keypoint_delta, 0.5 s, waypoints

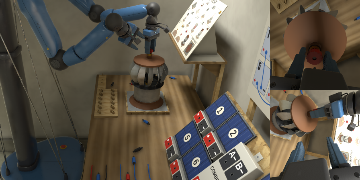R 33 445 1268, 48 59 65, 46 -80 39, 52. L 106 547 1432, 0 100 0, 60 1 80, 42. Base. Camera 893, 2 49 87, 100 -4 0

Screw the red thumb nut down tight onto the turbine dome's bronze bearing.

R500500500 L500500501474500468525501530 B500500500
